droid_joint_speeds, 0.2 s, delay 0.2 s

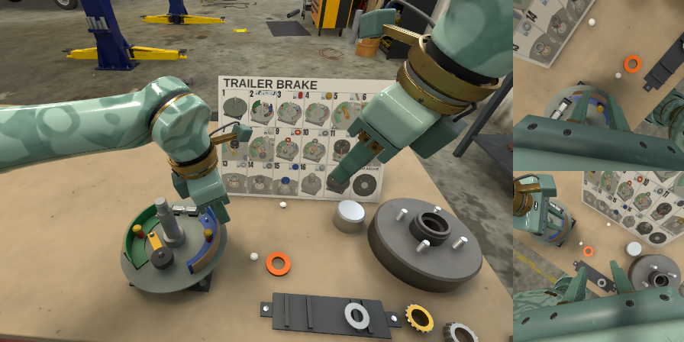R joints 125 59 -80 135 -109 109 14, 387 -189 1096, 29 17 -94, 50 -87 0, 42. L joints 105 18 -93 100 -115 92 -26, 475 -10 945, 4 -19 -98, -99 -16 -1, 31. Torso joints 258. Base. Head -12 42. Camera 182 -18 1299, 73 -15 -67, -21 -98 0

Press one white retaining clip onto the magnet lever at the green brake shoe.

[-0.01, 0.02, 0.00, 0.01, 0.00, -0.01, -0.01, 0.62, -0.20, -0.26, -0.18, -0.07, -0.05, -0.22, -0.45, 0.72, 0.000, 0.000, 0.000, 0.00, 0.00, 0.00]
